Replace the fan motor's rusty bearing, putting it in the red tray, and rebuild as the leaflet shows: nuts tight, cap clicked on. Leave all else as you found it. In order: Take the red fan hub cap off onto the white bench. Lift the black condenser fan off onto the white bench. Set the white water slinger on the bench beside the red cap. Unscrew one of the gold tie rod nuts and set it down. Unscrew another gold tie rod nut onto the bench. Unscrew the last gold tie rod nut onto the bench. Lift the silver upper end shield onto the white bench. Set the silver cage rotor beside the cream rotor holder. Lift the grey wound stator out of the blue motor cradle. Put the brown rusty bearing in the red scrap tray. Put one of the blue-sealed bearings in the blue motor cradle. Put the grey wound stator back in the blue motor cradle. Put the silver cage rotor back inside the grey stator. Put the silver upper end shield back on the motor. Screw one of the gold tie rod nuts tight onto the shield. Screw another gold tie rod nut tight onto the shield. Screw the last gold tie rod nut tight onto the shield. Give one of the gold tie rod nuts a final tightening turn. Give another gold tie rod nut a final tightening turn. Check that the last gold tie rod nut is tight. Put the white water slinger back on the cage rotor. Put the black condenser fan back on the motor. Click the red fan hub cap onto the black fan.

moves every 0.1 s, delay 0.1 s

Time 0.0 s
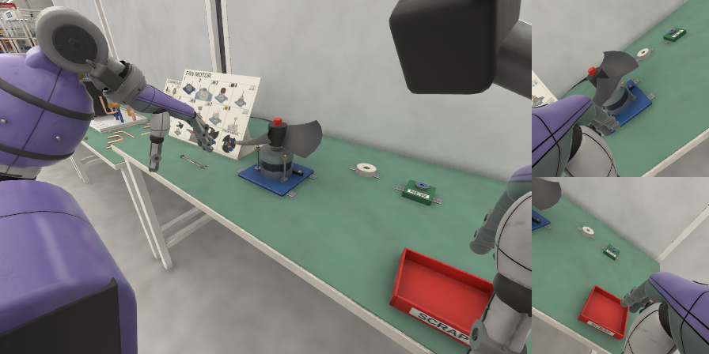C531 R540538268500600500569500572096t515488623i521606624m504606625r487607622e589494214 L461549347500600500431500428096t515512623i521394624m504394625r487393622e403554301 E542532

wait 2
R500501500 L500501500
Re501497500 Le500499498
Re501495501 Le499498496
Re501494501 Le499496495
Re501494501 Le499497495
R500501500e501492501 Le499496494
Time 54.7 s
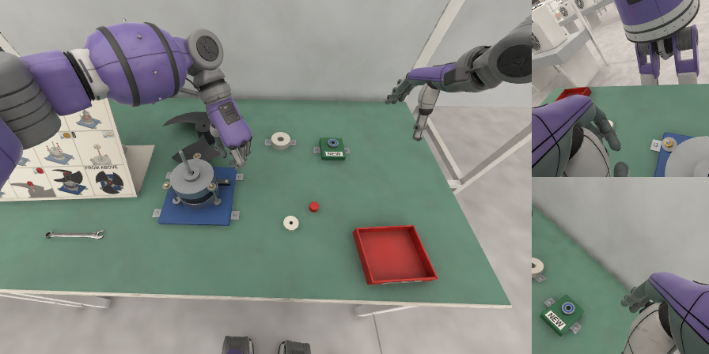C555 R577579342500600500487500599096t515488623i521606624m504606625r487607622e619528253 L476600332490599497451497587007t517469606i518437608m506457575r490460566e425538303 E504555

L473500518503537499500e518493507
L472501518503537499500e515495506
L475501516502532499500e511496504
L477500514502529499500e508495503
L482501511501522500500
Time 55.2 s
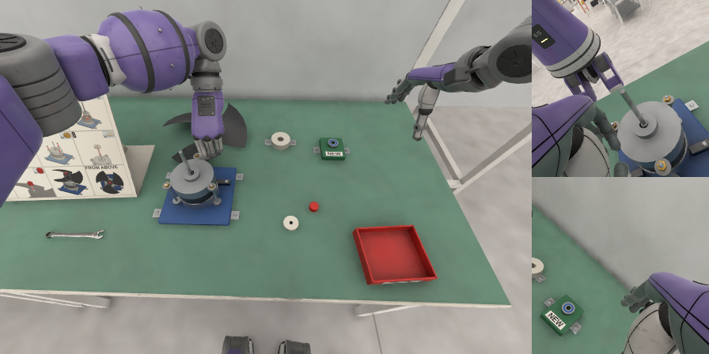C555 R577579342500600500487500599096t515488623i521606624m504606625r487607622e618528253 L465600340495600505502495600007t517469606i518437608m506457575r490460566e431535306 E504555

L488501508501515500500
L495500504501508500500
hold
L499500500500501501500
hold
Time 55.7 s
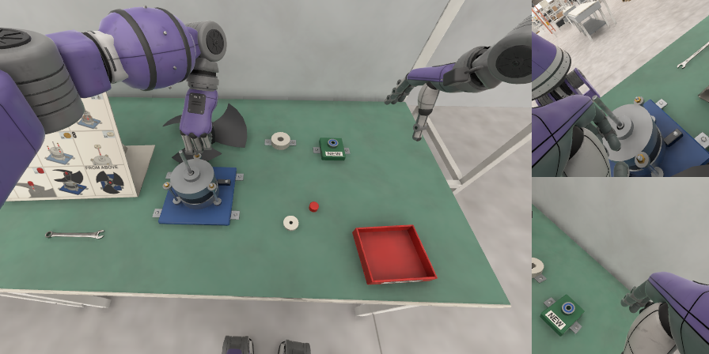C555 R577579342500600500487500599096t515488623i521606624m504606625r487607622e618528253 L462600342496600506517495598007t517469606i518437608m506457575r490460566e432534306 E504555

hold
L499503500500503500500
L496507498500508500500
L494511497500513500500
L493513497500516500500
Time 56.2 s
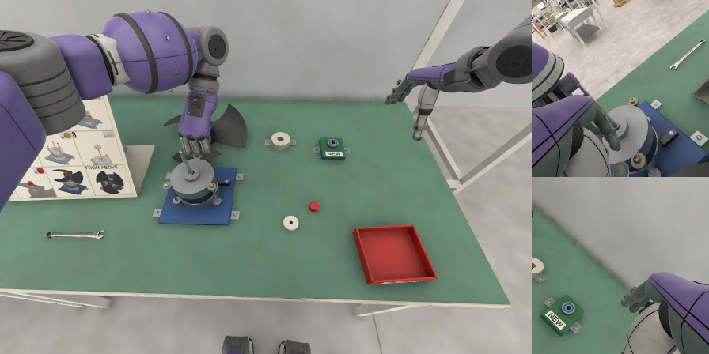C555 R577579342500600500487500599096t515488623i521606624m504606625r487607622e618528253 L460603341496600507530495595007t517469606i518437608m506457575r490460566e431535306 E504555

L493514497500515500500
L495512497500512500500
L496511498500508500500
L498510499
L499507500
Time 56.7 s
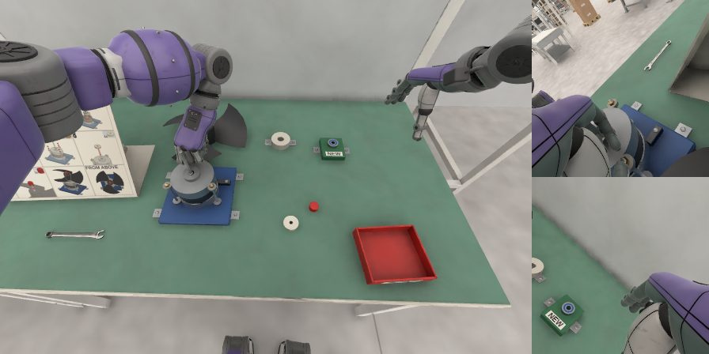C555 R577579342500600500487500599096t515488623i521606624m504606625r487607622e618528253 L458609340498600507545495589007t517469606i518437608m506457575r490460566e430538305 E504555

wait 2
Lt500499500i500501500
Lt500495500i500505500
hold
Li500505500
Lt500503500i500505500
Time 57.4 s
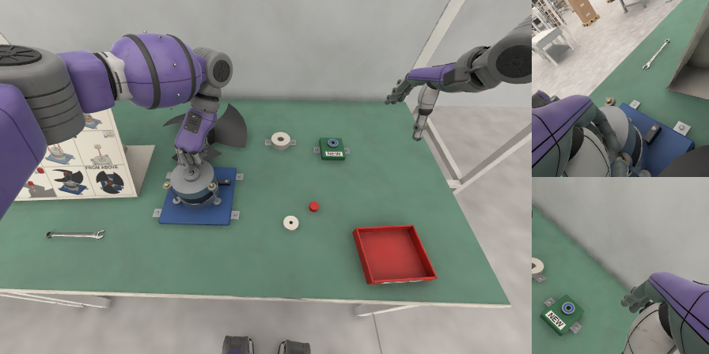C555 R577579342500600500487500599096t515488623i521606624m504606625r487607622e618528253 L458609341498600507544495589002t517466607i518441608m506457575r490460566e431538305 E504555

L500500499500498500500i500505500
L501500500500491500500i500505500
L501500501500483500500t500499500i500501500e500500500
L501501501500470500500t501496499i501503498m500500498r500500498
L501501502500459500500t501493497i501505496m500500497r500500497
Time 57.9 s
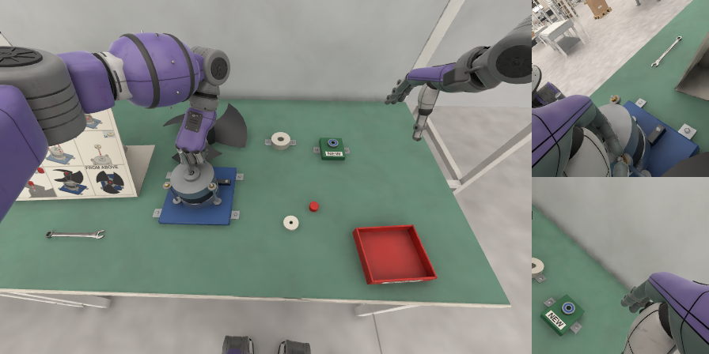C555 R577579342500600500487500599096t515488623i521606624m504606625r487607622e618528253 L458609340496600506521495598001t517467606i519445608m506457574r490460566e430539305 E504555

L501500502500453500500t501493496i501507495m500500497r500500497
L500500502500452500500m500500497r500500497e481503492
L500500502500452500500m500500497r500500497
L499500502500453500500t500494497m500500497r500500497
L499500502501453500500i502508495m500500497r500500497e465501483
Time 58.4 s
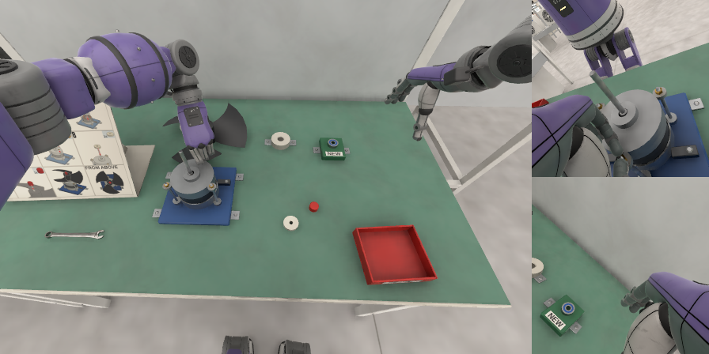C555 R577579342500600500487500599096t515488623i521606624m504606625r487607622e618528253 L459609341492600501440495580000t518466606i519445608m506457569r490460561e420541301 E504555

L498500502501453500500
L498500502500452499500m500500497r500499497
L498500502500452499500e463496474
L497500502501451500500m500500497
L497500501501451500500m500499498r500499499
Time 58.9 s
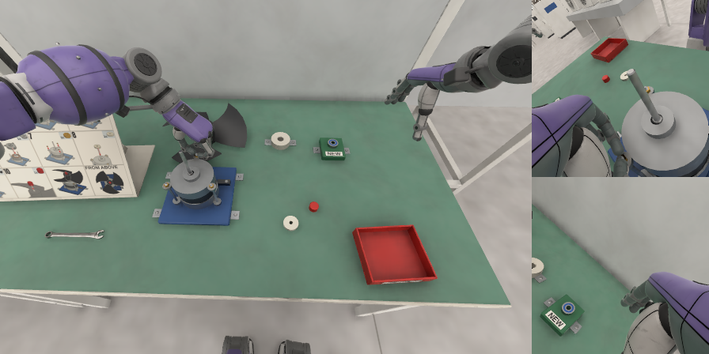C555 R577579342500600500487500599096t515488623i521606624m504606625r487607622e619528253 L458609342493600495401494515000t518466606i520445608m506456565r490459557e401540289 E504555

L497500500500453499500e473489475
L497500500500454499500
L497500499501457500500
L497500498501461500500m500499499r499499499
L498500498500463500500
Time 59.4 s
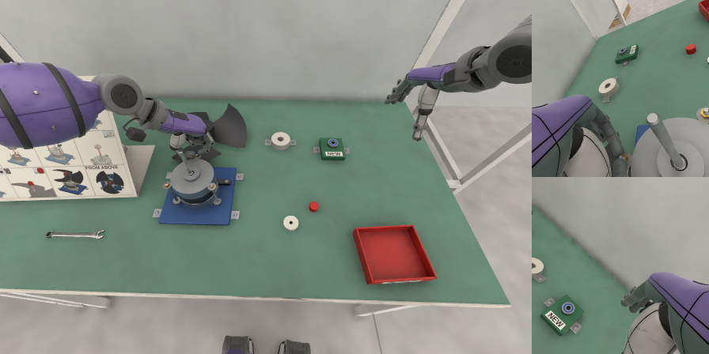C555 R577580342500600500487500599096t515488623i521606624m504606625r487607622e618528253 L457609342499600492426494433000t518465606i520445608m506455563r490457556e391535280 E504555

L498500498500463500500
L498500498501462500500
L498500498501458500500
L499500498501455500500
L499500498501452501500
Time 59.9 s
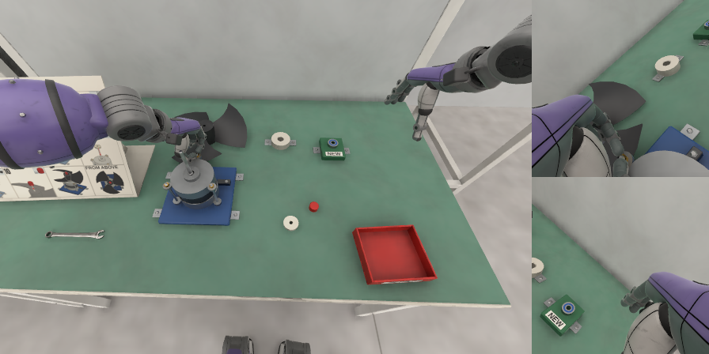C555 R577579342500600500487500599096t515488623i521606624m504606625r487607622e618528253 L457609342505600494490494401000t518465606i520445608m506455563r489457555e391538279 E504555

L499500498500452501500
L500500498500452501500e524512523
L500500498500452501500
L501500498500452501500
L501500498500452501500e532513522
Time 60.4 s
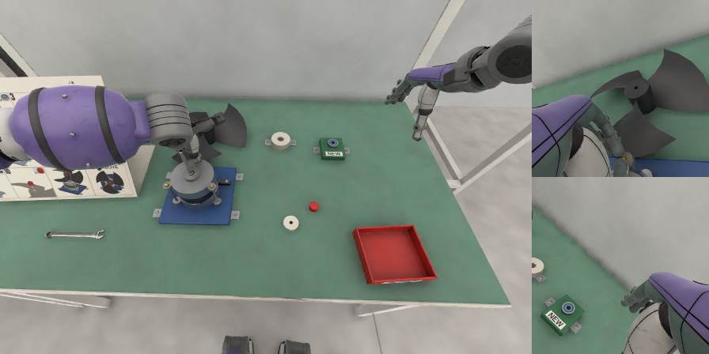C555 R577579342500600500487500599096t515488623i521606624m504606625r487607622e618528253 L456609341508600499563494422001t518466606i520445608m506455563r489457555e404545289 E504555

L501500498500452501500
L501500499500452501500
L502500499500458501500e528510513
L501500499500466501500e522500512
L501500500500480501500
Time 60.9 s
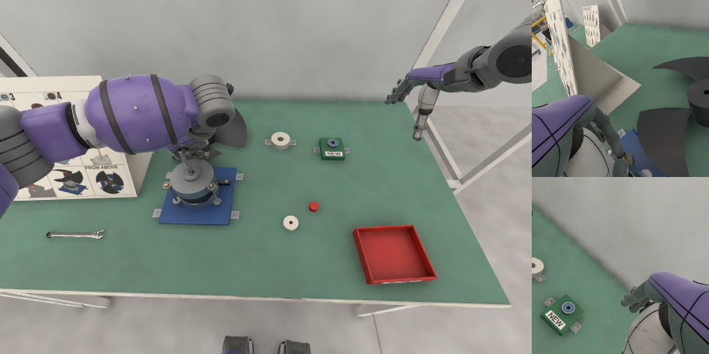C555 R577579342500600500487500599096t515488623i521606624m504606625r487607622e618528253 L457609340506600506600494497001t518466606i520446608m506455563r489457555e418550297 E504555

hold
L500500501499499500500
hold
L500500501500500500500
hold
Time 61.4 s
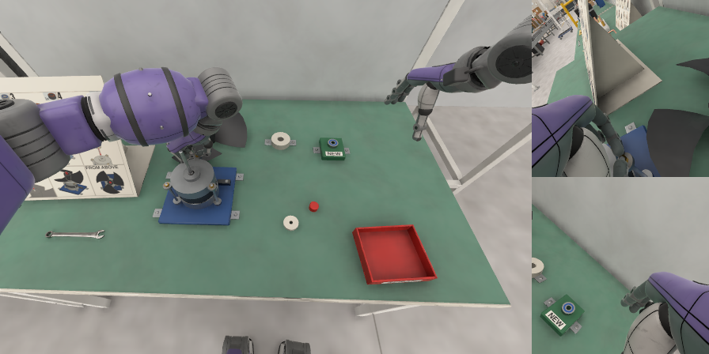C555 R577579342500600500487500599096t515488623i521606624m504606625r487607622e618528253 L457609340505600505600495504001t517466606i520445608m506455563r489457555e419550298 E504555

Lt501495497i500506497
Lt500498499i500502499
L500501501t500501500i501500500
Li501499500
L500501500500502500500t500502500i500498500
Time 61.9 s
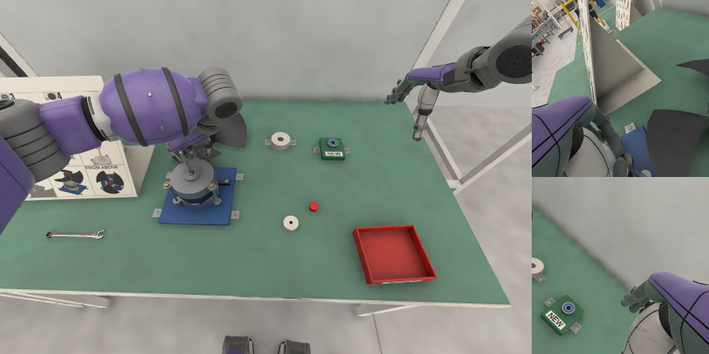C555 R577579342500600500487500599096t515488623i521606624m504606625r487607622e618528253 L457609341505600506600495504001t517466606i520445608m506455563r489457555e419550298 E504555

L499501500500518500500t500503500i499497500
L498501501500538500500t500503500i499494500m500501503r500501502e477487492
L498500501500550500500t500501500m500501506r500501505
L498499501500554500500t500499500i499496500r501501505
L499500502500553500500m500500506r501501505e465484479
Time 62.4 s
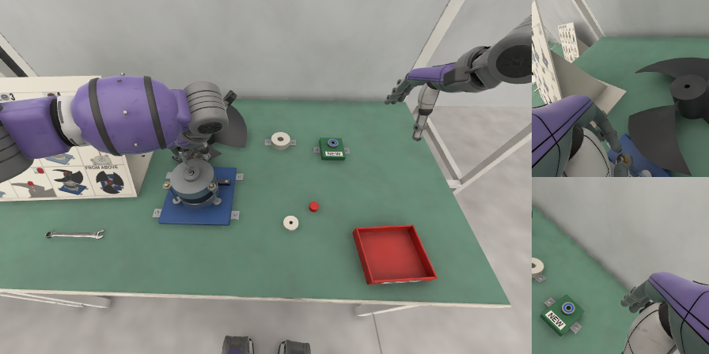C555 R577579342500600500487500599096t515488623i521606624m504606625r487607622e619528253 L456610341507600501576495436007t517469606i518438608m506456568r490458560e408545293 E504555

L500500502500553500500m500500505r500501505
L500499502500554499500m500501505r500501505
L500500502500553499500r500501503
L501500502500552499500e477485479
L501500502500553499500
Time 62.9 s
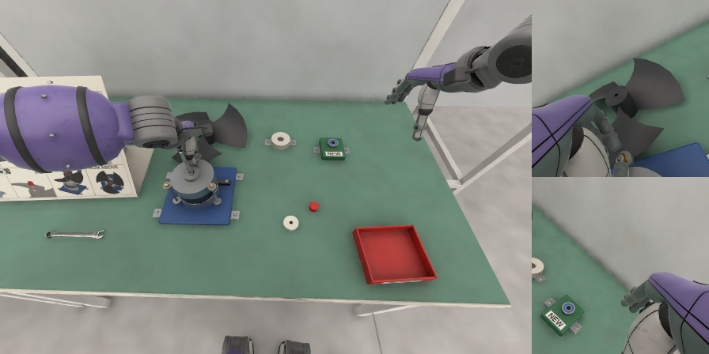C555 R577579342500600500487500599096t515488623i521606624m504606625r487607622e619528253 L457610341504600494501494400006t517468606i518438608m506457574r490460566e393537281 E504555

L501499501500548499500e491483492
L501498502500541499500
L501499502500536499500
L501501502500535499500
L501500502500535499500
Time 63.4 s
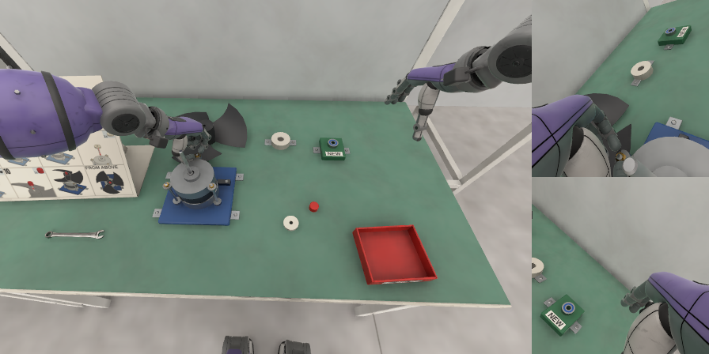C555 R577579342500600500487500599096t515488623i521606624m504606625r487607622e618528253 L457610342500600492433494426006t517468606i518438608m506457574r490460566e391531280 E504555

L501499501500535500500e508501510
L502499500500538500500
L503499500500543500500
L503500499500548499500
L502500499500550499500e529510525
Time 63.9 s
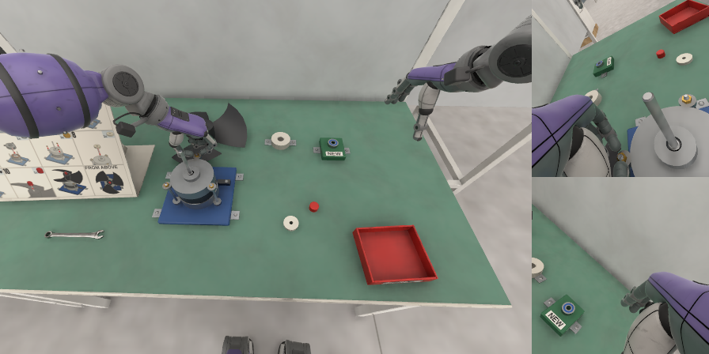C555 R577579342500600500487500599096t515488623i521606624m504606625r487607622e619528253 L458609342495600494401494490006t517468606i518438608m506457574r490460566e398536287 E504555

L502500499500552500500
L502500499500553501500
L502501497500554501500e542504527
L501500497500555501500
L500500498500553501500
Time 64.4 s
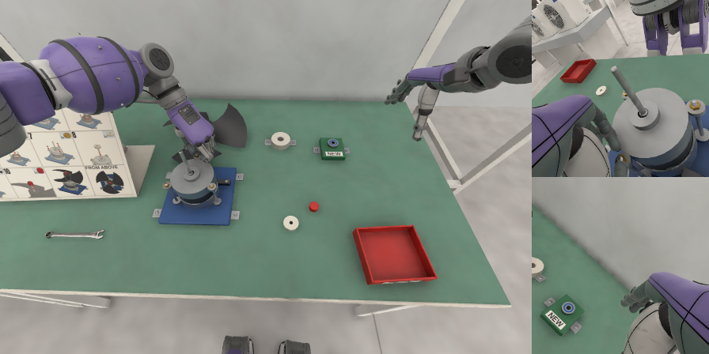C555 R577579342500600500487500599096t515488623i521606624m504606625r487607622e618528253 L459609341494600501434495575006t517468606i518438608m506457574r490460566e418539300 E504555

L499501498500553502500e535497516
L498500498501553502500
L498500499501554502500
L498500499500550501500e515492506
L497501499500541501500
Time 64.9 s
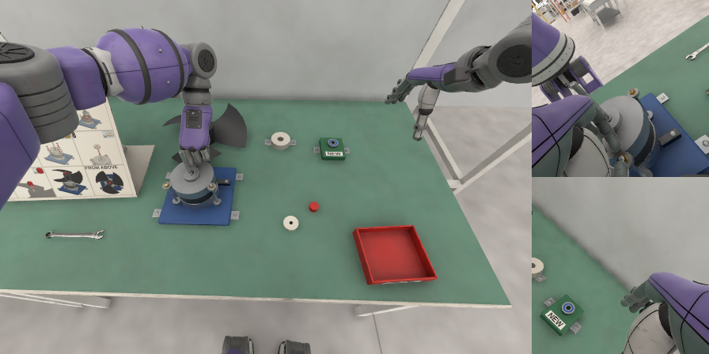C555 R577579342500600500487500599096t515488623i521606624m504606625r487607622e618528253 L458609340497600506521495598005t517468606i518439607m506457574r490460566e431536305 E504555

L497501499501530501500
L499500500501515501500
hold
hold
hold
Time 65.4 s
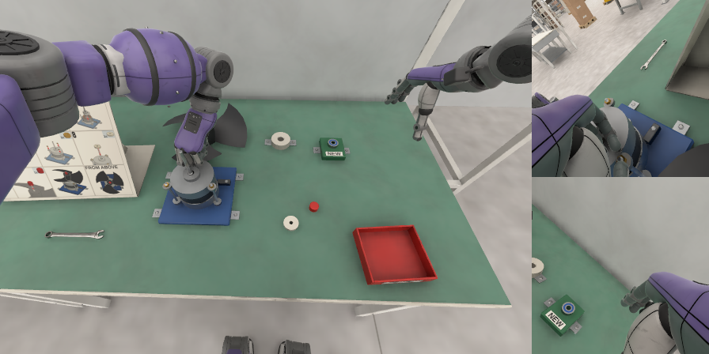C555 R577579342500600500487500599096t515488623i521606624m504606625r487607622e618528253 L458609340498600507547495588006t517468606i518438608m506457574r490460566e431535306 E504555

Lt500495500i500505500
hold
Lt500498500i500505500
L500500500500499500500t500502500i500505500
Li500505500
L500500499500498500500i501505500
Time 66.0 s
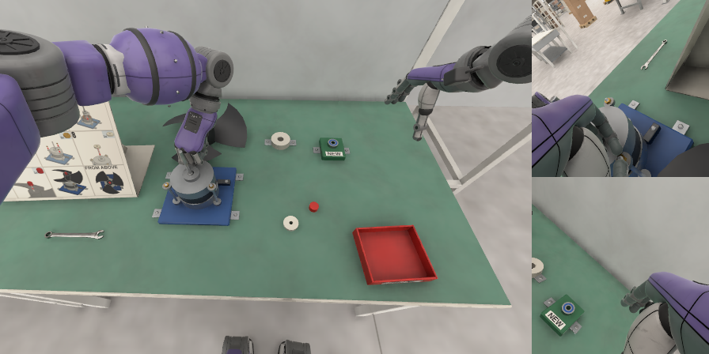C555 R577579342500600500487500599096t515488623i521606624m504606625r487607622e618528253 L458609340498600507546495589001t517467607i519445608m507457574r490460566e431535306 E504555

L500500500500492500500t500498499i500501499
L501501501500483500500t501495498i501503497m500500498r500500498
L501501502500470500500t501493497i501505496m500500497r500500497
L501500501500459500500t501495498m500500497r500500497e494505497
L500500502500453500500m500500497r500500497
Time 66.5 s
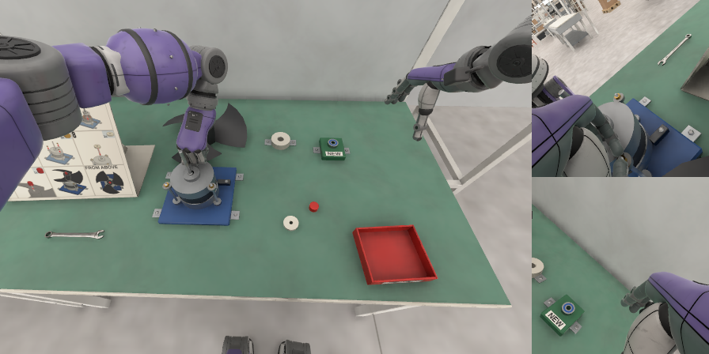C555 R577579342500600500487500599096t515488623i521606624m504606625r487607622e618528253 L458609340495600506507495600000t518466606i519445608m507457571r490460563e430537305 E504555

L500501502500452500500m500500497r500500497
L500501502500451500500t500494497i501507496m500500497r500500497e474503490
L499501502500452500500
L499501502500452500500m500500497r500499497
L498501502500451499500e462498480
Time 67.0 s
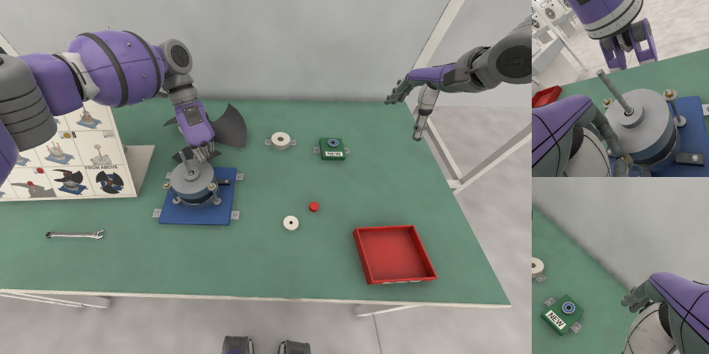C555 R577579342500600500487500599096t515488623i521606624m504606625r487607622e618528253 L459609341492600500428494569000t518466606i519445608m507457567r490459559e416539300 E504555

L498501502500452499500m500500497r500499498
L497501502500452500500
L497501502501452500500m500499498r500499499
L497501501501453500500e469489474
L496501501501453500500
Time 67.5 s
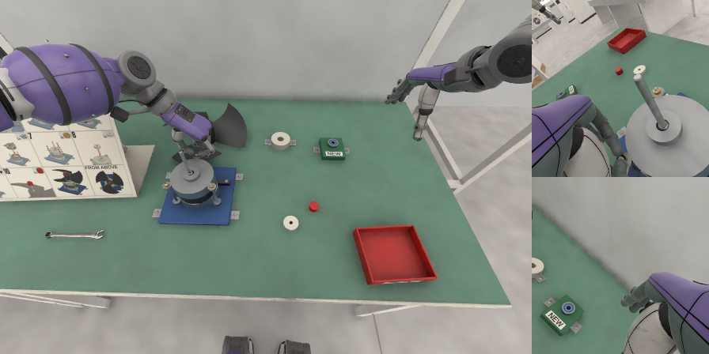C555 R577579342500600500487500599096t515488623i521606624m504606625r487607622e618528253 L458609342494600494400494499000t518465606i519445608m507456564r490458557e399536288 E504555

L496501500500454500500
L496501500500459499500
L497501499501464499500
L497501499501466500500
L497501498500466500500
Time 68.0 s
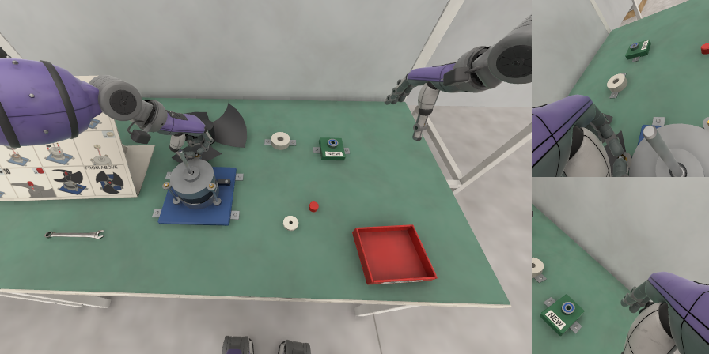C555 R577579342500600500487500599096t515488623i521606624m504606625r487607622e618528253 L457609342500600492432494427000t518465606i519445608m507456563r490458556e391530281 E504555

L497501498500465500500
L498501498500462500500
L498501498500457500500
L498501498500454500500e510510510
L498501498500452501500
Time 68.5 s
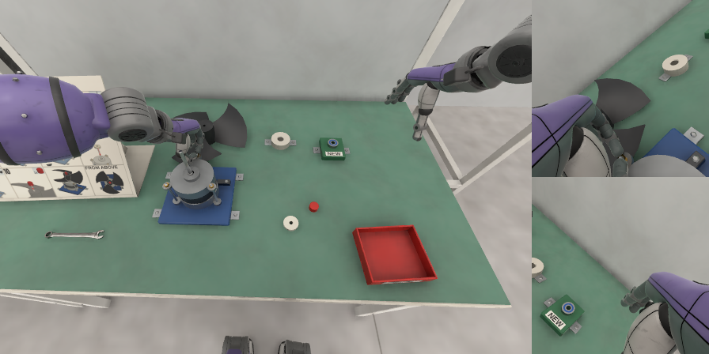C555 R577579342500600500487500599096t515488623i521606624m504606625r487607622e618528253 L457609342505600493489494401000t518465606i519445608m507456563r490458556e393534282 E504555

L498500497500451501500
L499501497500451501500e525511523
L500501497500453501500
L500501498500452501500
L500501498500452501500e531512521
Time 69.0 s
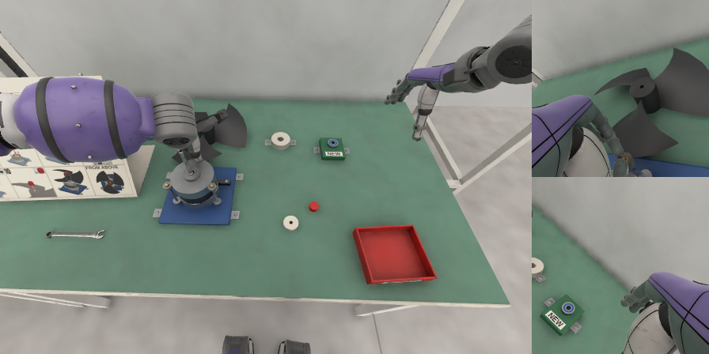C555 R577580342500600500487500599096t515488623i521606624m504606625r487607622e618528253 L456609341508600500574494433000t518466606i519445608m507456563r490458556e406541292 E504555

L501500498500451501500
L501500499500455500500
L501501499500462500500
L501501499500473500500e516505507
L500501500499486500500
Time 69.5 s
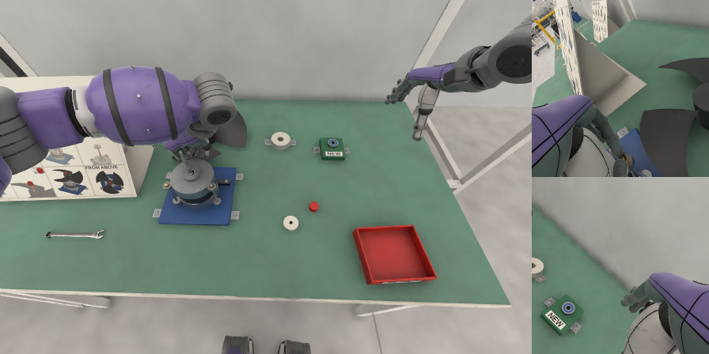C555 R577579342500600500487500599096t515488623i521606624m504606625r487607622e618528253 L457609340505600506600495500000t518466606i519445608m507456563r490458556e418546299 E504555

L500501500
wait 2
Lt500496498i501504498
Lt500499500i500501500
Lt500501500i500499500
L500501500500504500500t500502500i500498500
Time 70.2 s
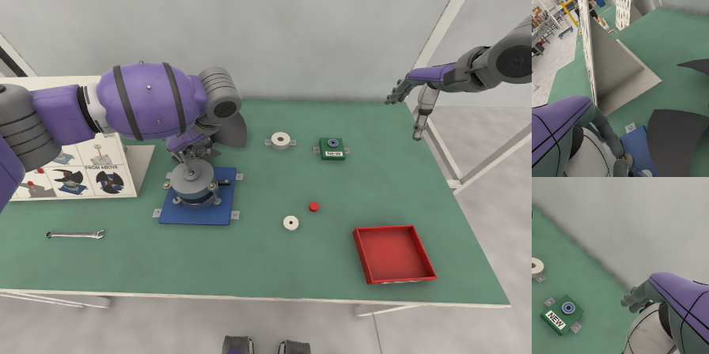C555 R577579342500600500487500599096t515488623i521606624m504606625r487607622e618528253 L457609340505600505600495504000t518466606i519445608m507456563r490458556e419546299 E504555

L499501501500522500500t500503500i500497500
L498500502500542500500t500503501i499497500
L498499502500552500500t500502500i499495500m500501504r500501503e469485485
L499499502500554500500t500499500m500500506r500501505
L500499502500553499500m500500506r500502506
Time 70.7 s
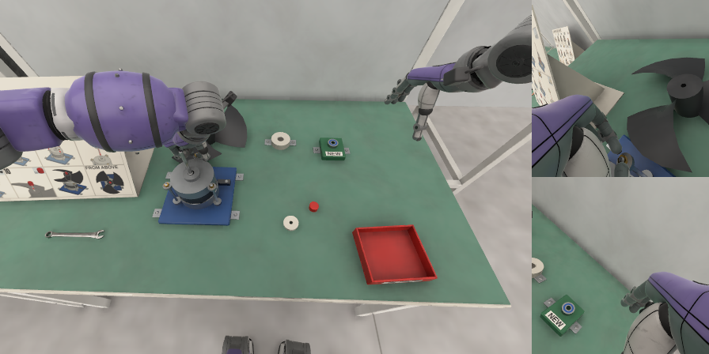C555 R577579342500600500487500599096t515488623i521606624m504606625r487607622e619528253 L457609341507600500574495432006t517469607i518439608m507456568r490459560e408541294 E504555

L500501502500553499500i500499500m500500506r500501506e466486475
L500500502501553499500m499500505
L500499502501554499500m499500503r500500503
L501500501500553499500e478487479
L501500502500551499500m500500501
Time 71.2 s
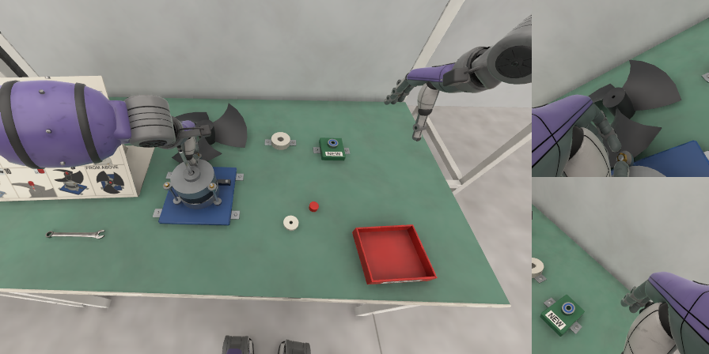C555 R577579342500600500487500599096t515488623i521606624m504606625r487607622e619528253 L457609341504600494497494400006t517468607i518438608m506456573r490460566e393534282 E504555

L501499502500546499500e493483494
L501498503500539499500
L501499502500535499500
L501500502500534499500
L501499502500533499500
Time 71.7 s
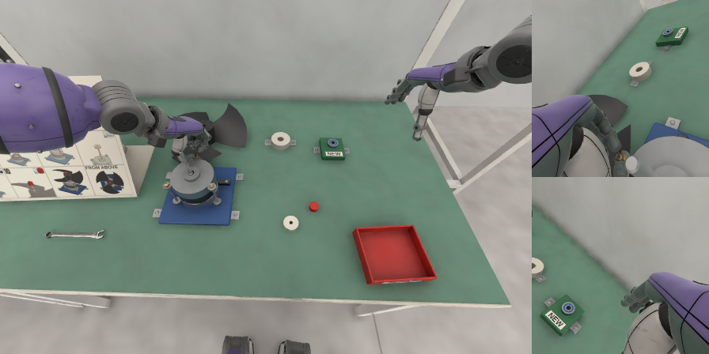C555 R577579342500600500487500599096t515488623i521606624m504606625r487607622e618528253 L457609342500600492432494427006t517468607i518438608m506457574r490460566e392528282 E504555

L501499502500532500500e507503508
L502500500500536500500
L503500499500542500500
L503500499500547499500
L502500499500551499500e528512524
